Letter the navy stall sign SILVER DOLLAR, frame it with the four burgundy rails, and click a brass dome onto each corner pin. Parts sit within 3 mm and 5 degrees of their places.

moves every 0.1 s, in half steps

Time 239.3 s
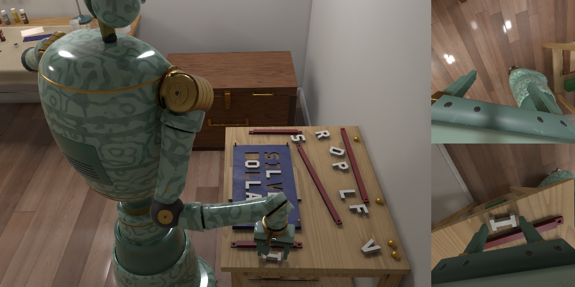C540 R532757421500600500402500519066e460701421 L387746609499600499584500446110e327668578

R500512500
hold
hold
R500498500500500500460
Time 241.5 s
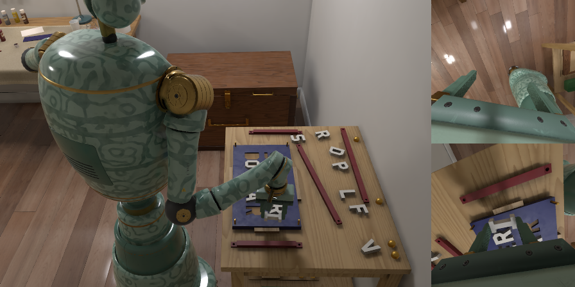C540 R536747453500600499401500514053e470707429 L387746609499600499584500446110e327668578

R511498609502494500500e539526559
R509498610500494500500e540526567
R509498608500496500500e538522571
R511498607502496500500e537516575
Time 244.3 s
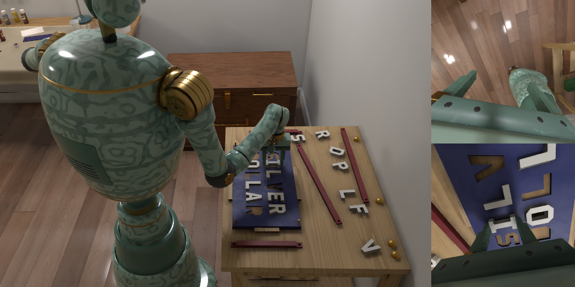C540 R543755518500600500400500505053e495713466 L387746609499600499584500446110e327668578

R500508500
R500510500
hold
hold
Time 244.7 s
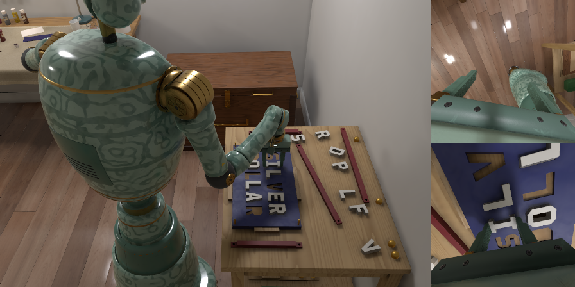C540 R543756518500600500400500505053e495713466 L387746609499600499584500446110e326668578

R500500498500498500510
R500500498500498500509
R500500500500500500500
hold
hold
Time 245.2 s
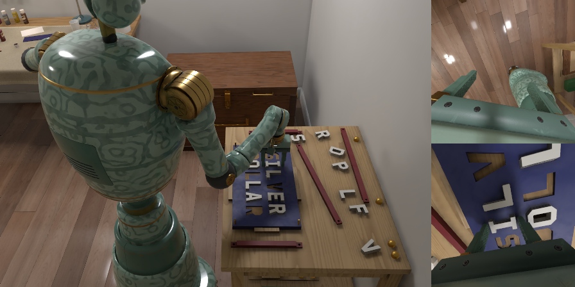C540 R544756518500600500400500504062e495713466 L387746609499600499584500446110e326668578

hold
R506478495
R515460491500500500503
R542466476500498500500
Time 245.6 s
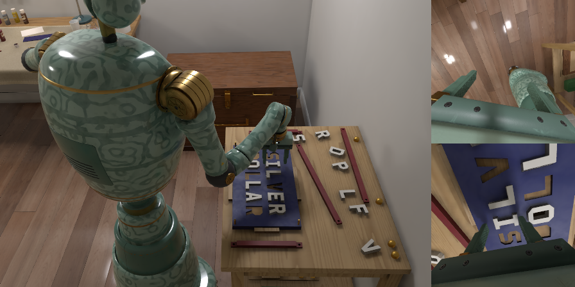C540 R546751517500600500400500504065e495712467 L387746609499600499584500446110e327668578

R571482460
R588494450500498500500
R592498448500498500500
R592498448500498500500
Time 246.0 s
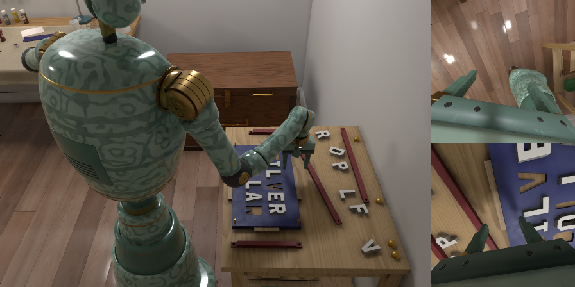C540 R564750506500600500400500502065e506709463 L387746609499600499584500446110e326668578

R592498448500498498500
R590498450500496498500
R592500448
R592500448
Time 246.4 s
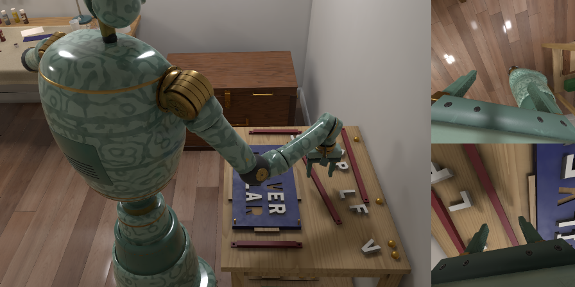C540 R584750494500600500400500500065e520702459 L387746609499600499584500446110e326668578

R590498448500498498500
R584498453
R577502457500498498500
R556510469
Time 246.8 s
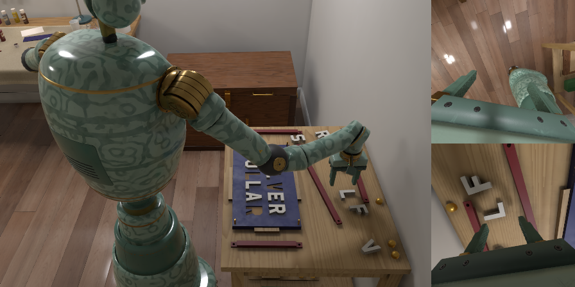C540 R599750486500600500400500499065e533692458 L387746609499600499584500446110e326668578

R534518479500498498500
R515518491
R504512498
R500506502
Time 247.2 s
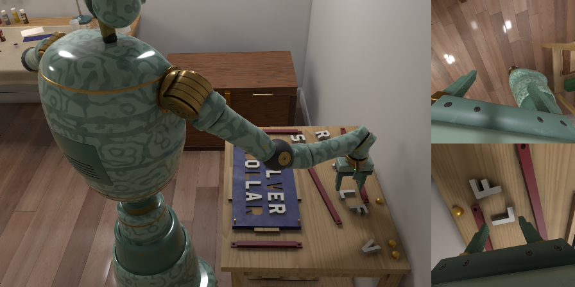C540 R604754483500600500400500498065e536689459 L387746609499600499584500446110e326668578

hold
hold
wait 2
R500510500
R500522500
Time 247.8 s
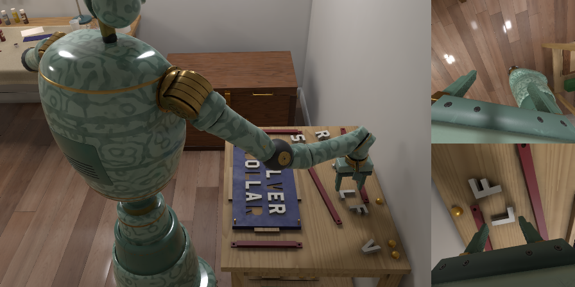C540 R604755483500600500400500498065e536688460 L387746609499600499584500446110e327668578

R500524500
R500520500
R500512500
hold
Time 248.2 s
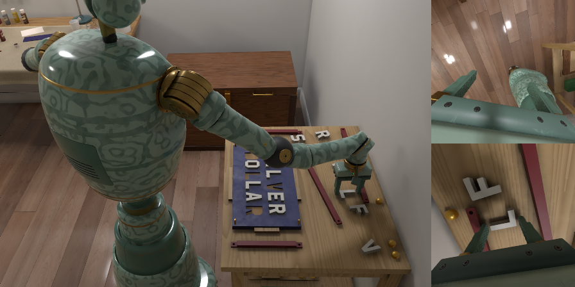C540 R604759483500600500400500498065e537688461 L387746609499600499584500446110e327668578

hold
R500498500500502500460
R500498500500502500460
R500500500500500500460
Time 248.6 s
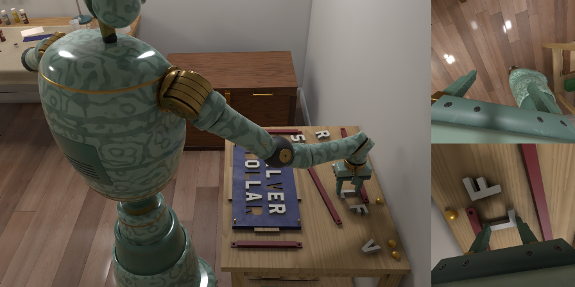C540 R604759483500600500400500499053e537688461 L387746609499600499584500446110e326668578

R500500500500498500490
R500500500500500500490
R500500500500500500490
hold
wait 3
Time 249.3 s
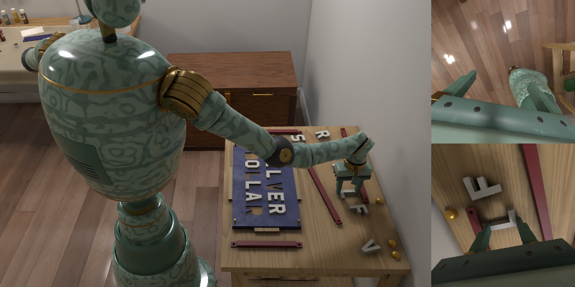C540 R604759483500600500400500498053e537688461 L387746609499600499584500446110e327668578

R498474500
R488450503
R459448512
R425458520500502502500
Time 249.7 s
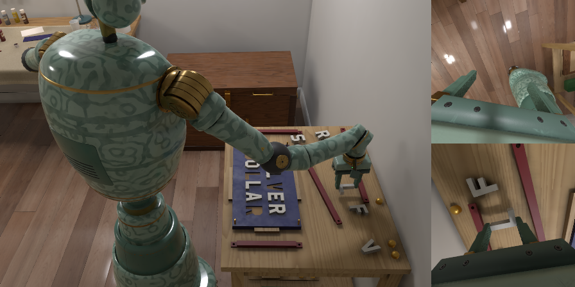C540 R601751485501600500400501498053e533692457 L387746609499600499584500446110e327668578

R406472526
R398488529500502502500e427554492
R394496529500502502500e424550499
R394498529500502502500e424544501
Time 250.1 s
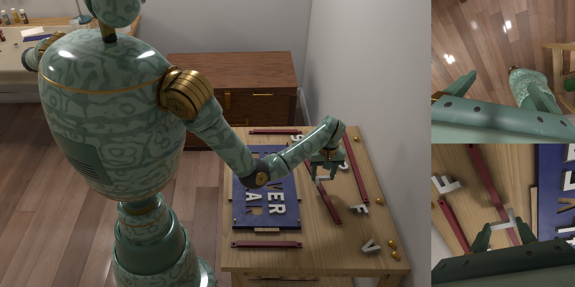C540 R580747491501600500400501500053e518703455 L387746609499600499584500446110e327668578

R392500531500502502500
R392500531500502502500
R392500531498502502500
R392500531500502502500
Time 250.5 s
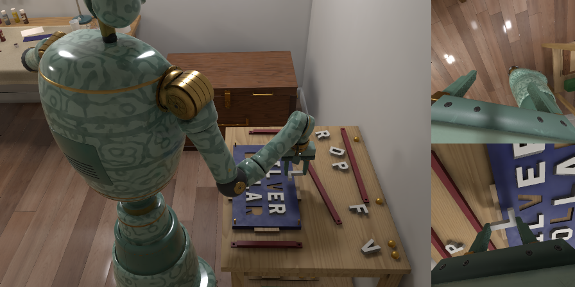C540 R560747497501600500400501501053e502711455 L387746609499600499584500446110e327668578

R392500531500502502500e419520513
R394500531500502502500e417516517
R398500531500502502500e423512515
R406502528500502502500e432506508
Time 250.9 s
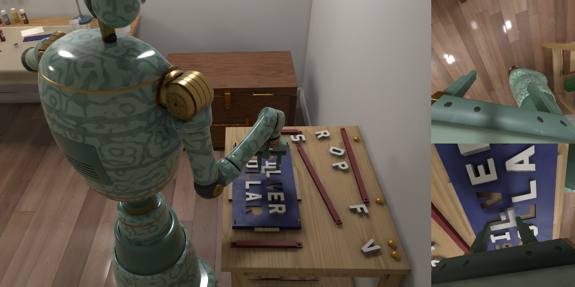C540 R535747504501600500400501503053e485714457 L387746609499600499584500446110e327668578

R427508520e453502496
R453516512500502500500
R476518506
R494516503
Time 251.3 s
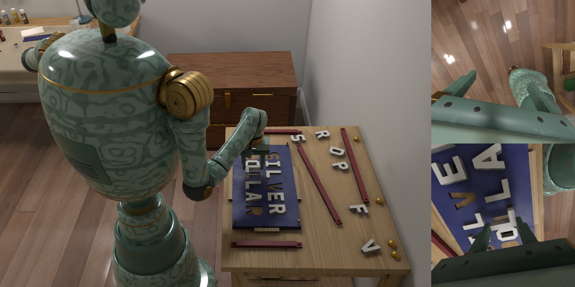C540 R524750508501600500400501505053e478714455 L387746609499600499584500446110e327668578

R500512500
R500508498
hold
R500500500
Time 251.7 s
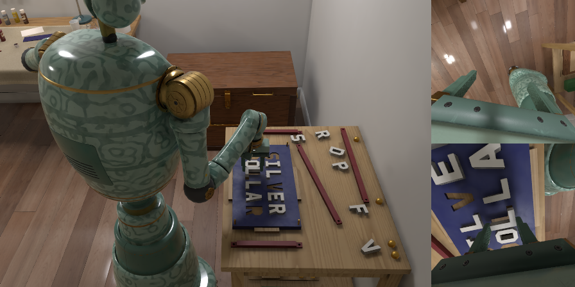C540 R524752508501600500400501505053e479714454 L387746609499600499584500446110e327668578

hold
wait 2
R500504498
R502510498
R502512500
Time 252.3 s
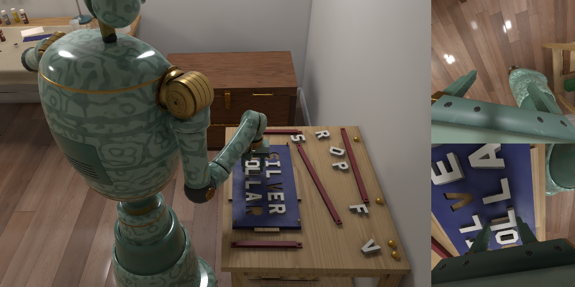C540 R524753508501600500400501504053e480714453 L387746609499600499584500446110e327668578

R500510500
R500508500
R500508500
R500510498
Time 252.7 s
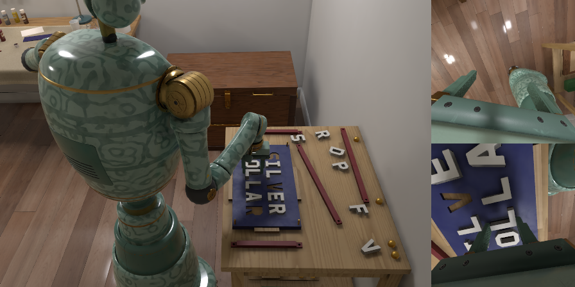C540 R524755508501600500400501505053e480714452 L387746609499600499584500446110e327668578

R500510498
hold
hold
R498500500
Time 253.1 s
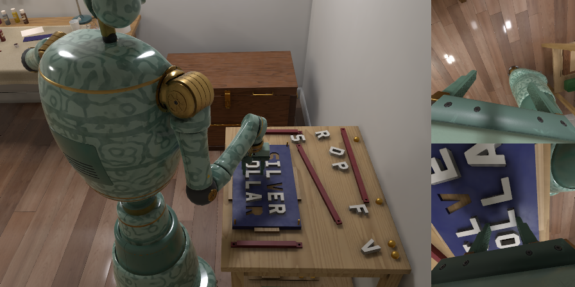C540 R524756508501600500400501504053e481714451 L387746609499600499584500446110e327668578

hold
hold
R500500500
R500500500500500500510
R500500500500500500509
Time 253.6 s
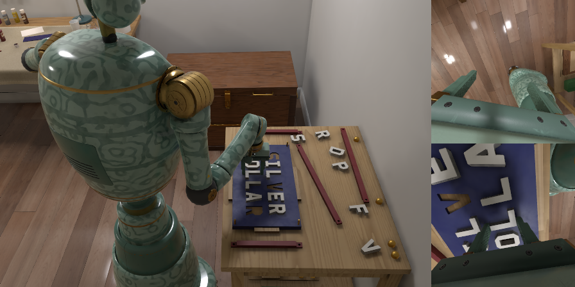C540 R524756508501600500400501504063e481714451 L387746609499600499584500446110e327668578

hold
hold
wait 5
R506478495
R513458487498498500504
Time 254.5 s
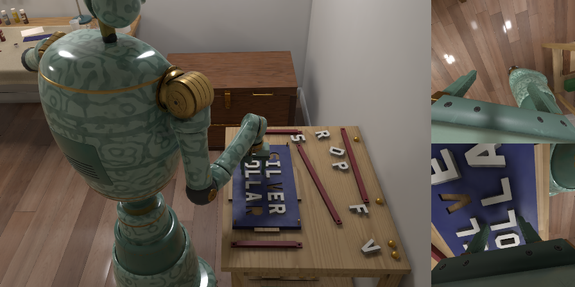C540 R524755507501600500400501504062e480714452 L387746609499600499584500446110e327668578

R535464465496494498500
R559482443494490499500
R574494429494488499500
R576498425494486499500
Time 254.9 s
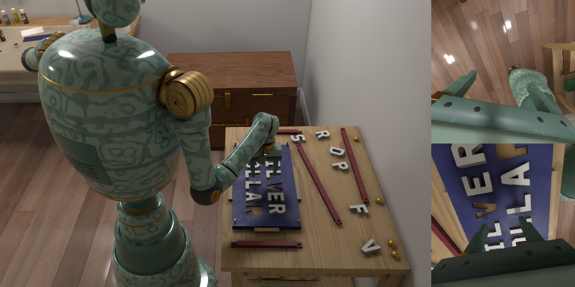C540 R535750497501600496400501498066e485713449 L387746609499600499584500446110e327668578

R578500425494486499500
R576500425492486499500
R578500425492486499500
R578498425494488497500
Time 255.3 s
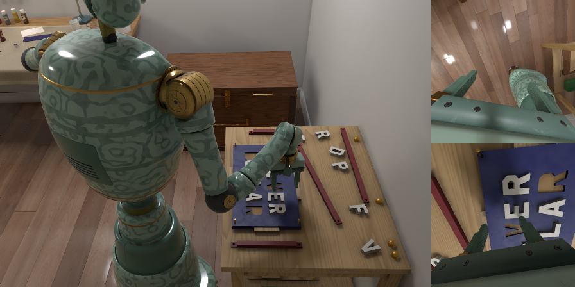C540 R552750480503600491401501487066e497709439 L387746609499600499584500446110e326668578

R576498425494488497500e539476465
R576498423494486497500e540476470
R576498427494486499500e540474472
R578500427492488499500
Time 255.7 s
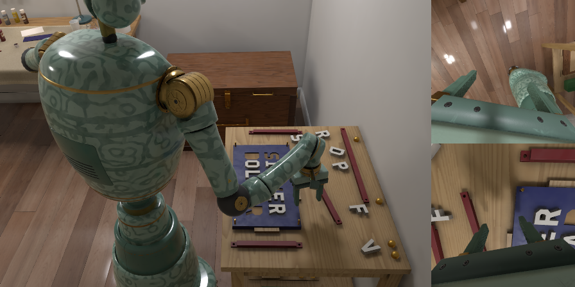C540 R568749464505599487403502477066e506703431 L387746609499600499584500446110e326668578

R578500425492486497500
R576498425494486497500
R576498425494486497500
R578498425494488497500
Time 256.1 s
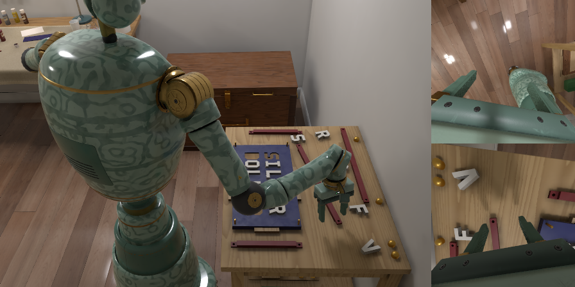C540 R585749447507598483406501467066e515696426 L387746609499600499584500446110e326668578

R576498427494488497500
R576498425492486497500
R572500430492486497500
R565502438494490497500
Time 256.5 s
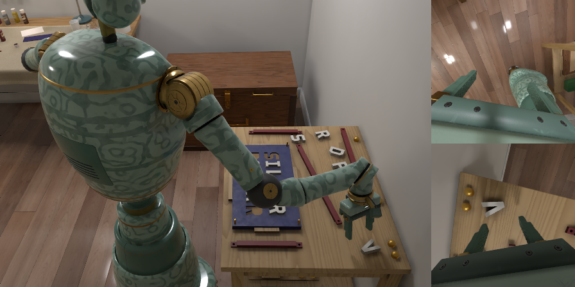C540 R601749431510597479409500458066e526687426 L387746609499600499584500446110e326668578

R546510456496492498500
R530518473498494498500
R513518487
R502514498498500498500
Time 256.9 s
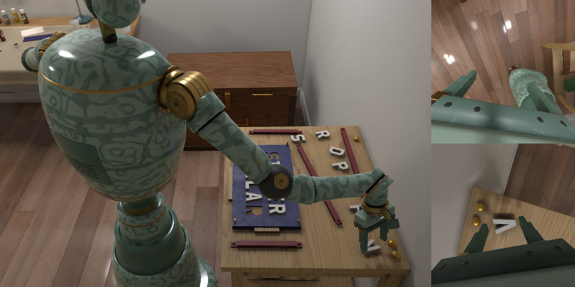C540 R608752424512597478411500454066e531683428 L387746609499600499584500446110e326668578

R498508500
hold
R500502500
hold
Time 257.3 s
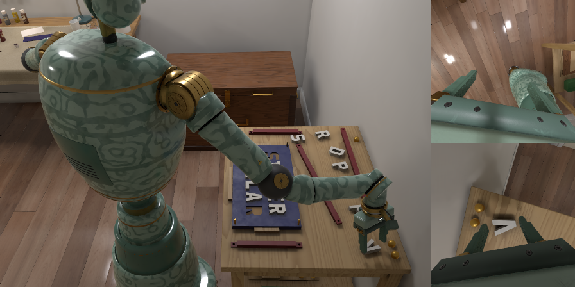C540 R608753424512596477411500454066e531684429 L387746609499600499584500446110e327668578

hold
hold
R498510500
R498520500
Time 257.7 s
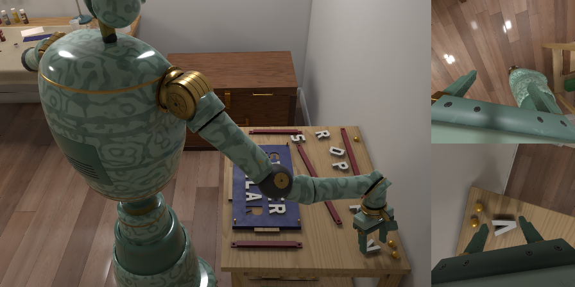C540 R608755424512597477411500454066e531684429 L387746609499600499584500446110e327668578

R500524500
R500522500
R500512500
hold
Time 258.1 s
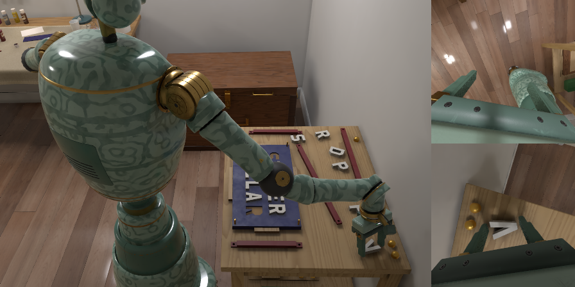C540 R608759424512597477411500454066e532684431 L387746609499600499584500446110e327668578

hold
R500498500500500500460
R500500500500500500460
R500500500500500500460
R500500500500500500490
R500500500500500500490
R500500500500500500490
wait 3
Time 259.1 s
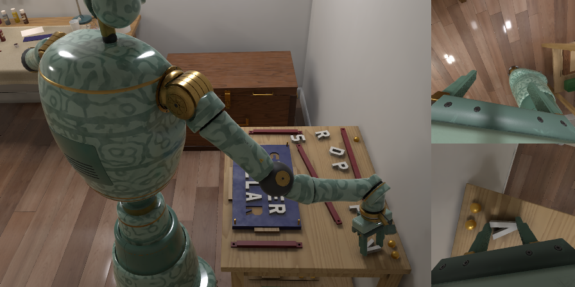C540 R608758425512597477411500454053e532684432 L387746609499600499584500446110e327668578

hold
R498476500
R492452501502502500500
R462444503502508502500e462512459
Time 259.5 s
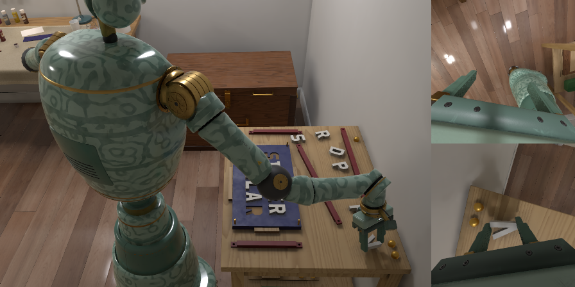C540 R607752425512597477410501455053e531684428 L387746609499600499584500446110e327668578

R428450508500516502500
R406466508498520502500
R394482509500522502500
R388494510500524502500
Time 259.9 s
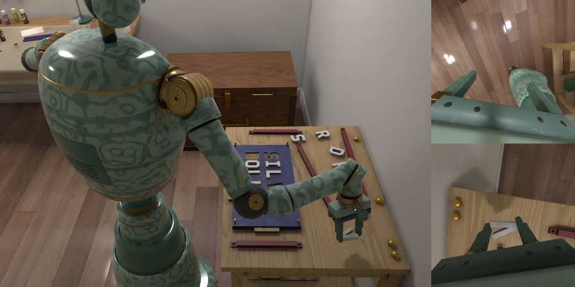C540 R586745427509597476405501469053e515691419 L387746609499600499584500446110e327668578

R388498510500524502500e416534481
R389498512500524502500e417532489
R389500514500524502500
R389500512500524502500
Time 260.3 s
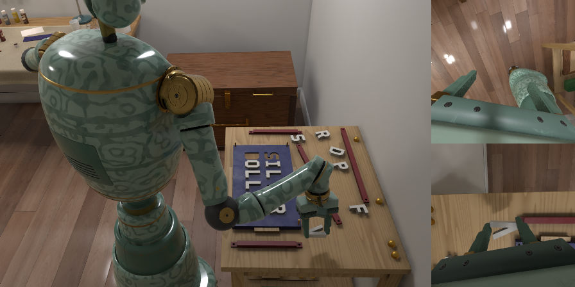C540 R563745430505597475401502486053e497697415 L387746609499600499584500446110e327668578

R391498511500524504500
R399498511500522504500e424512501
R411500510500520502500
R432502508500516502500
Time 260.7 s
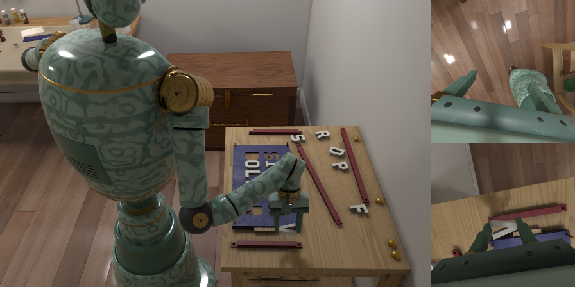C540 R545744432501597474400501500053e480699415 L387746609499600499584500446110e327668578

R454504506500510502500
R478506502
R492506501
hold
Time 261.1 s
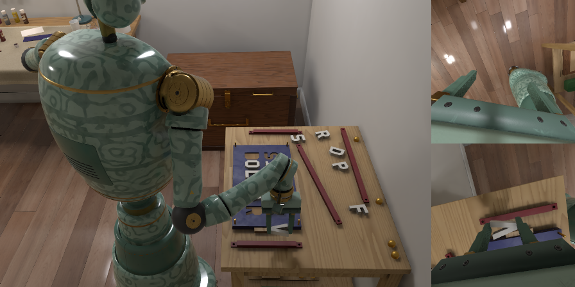C540 R539745433499597474400500504053e475699415 L387746609499600499584500446110e327668578

R500502500
hold
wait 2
B502501500
B506503500
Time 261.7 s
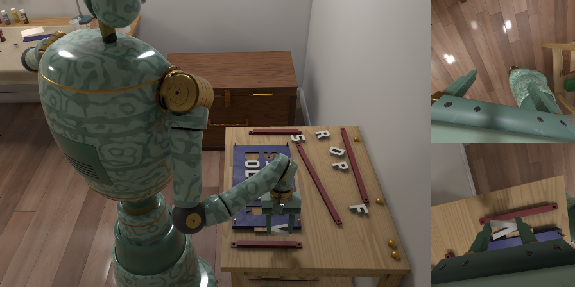C540 R539745433499597474400500504053e475699415 L387746609499600499584500446110e327668578

B510506500
B514508500
B518510500
B521512500
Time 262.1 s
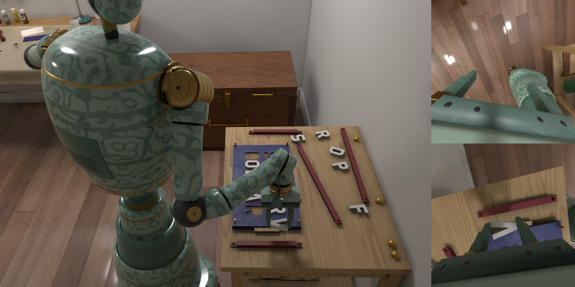C540 R539745440499597474400500504053e475699421 L387746616499600499584500446110e327668584

R500500502 B525514500
B528516501
B531518501
B533519500
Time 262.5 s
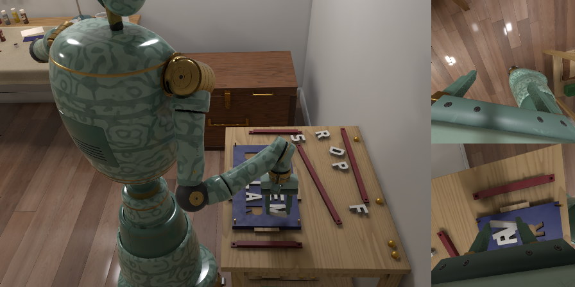C540 R540745454499597474400500504053e476699435 L388746629499600499585500447110e327668598

B535519500
B536520500
B537521501
B538522501
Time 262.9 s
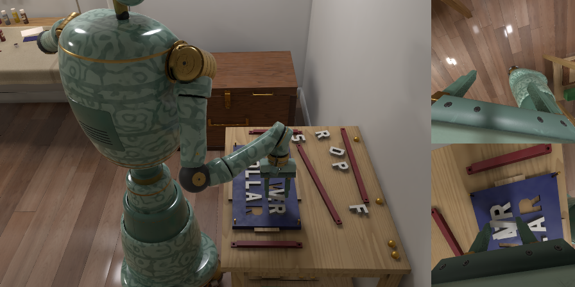C540 R541745472499597474400500504053e477699453 L389746647499600499585500447110e328668615

B539522500
B539522500
B539522500
B537521500
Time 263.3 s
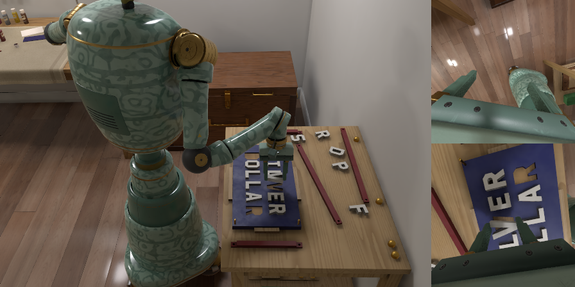C540 R542745491499597474400500504053e478699473 L390746666499600499585500447110e329668635

B535520500
B534519501
B532518501
B528516500
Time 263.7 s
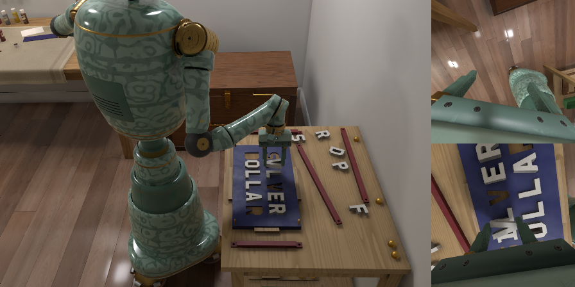C540 R543745509499597474400500504053e479699489 L390746683499600499585500447110e330668652

B526514500
B523513500
B519511500
B515509500
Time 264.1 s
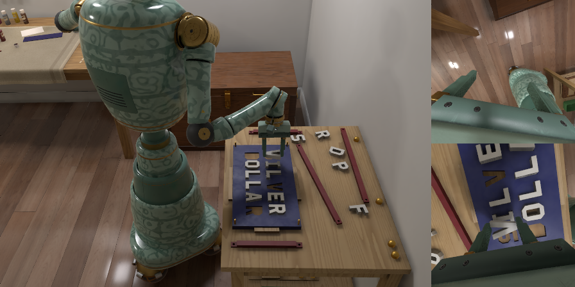C540 R543745519499597474400500504053e480699501 L391746694499600499585500447110e331668663

B511506500
B507504500
hold
hold
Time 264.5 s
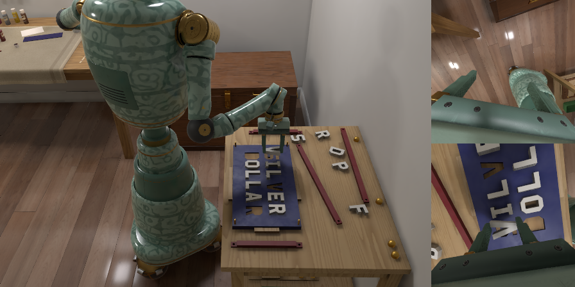C540 R544745524499597474400500504053e480699505 L391746699499600499585500447110e331668667

hold
hold
hold
R500500474
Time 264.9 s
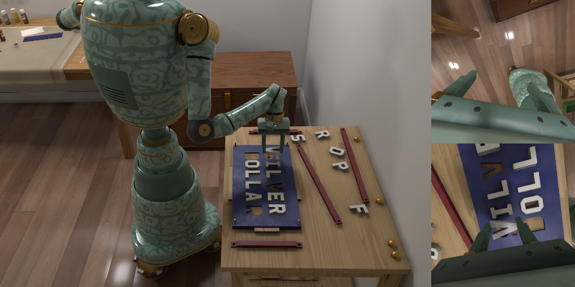C540 R544745524499597474400500504053e480699505 L391746698499600499585500447110e331668667

R499500442
R499502414
R497502400
R497502394e472472474
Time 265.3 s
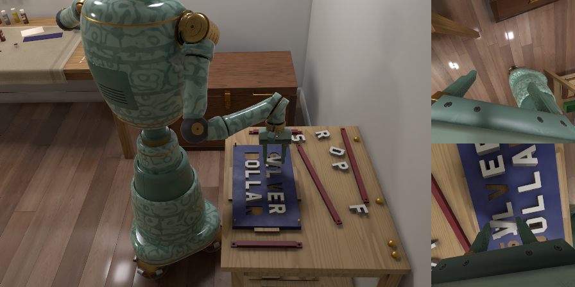C540 R543746510499597475400500504053e475693498 L391746698499600499585500447110e331668667

R499502398498502500500
R499510420
R499516446
R500518474
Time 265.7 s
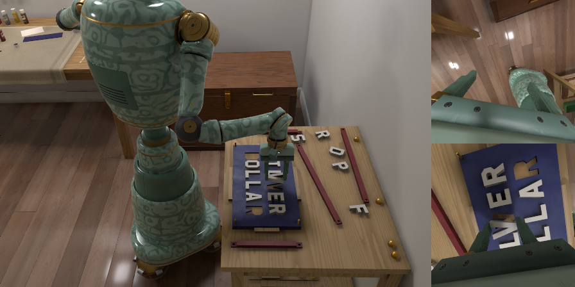C540 R542748490498597474400500504053e472690495 L391746698499600499585500447110e331668667

R499516494
R500512502
R500506502
R500504500
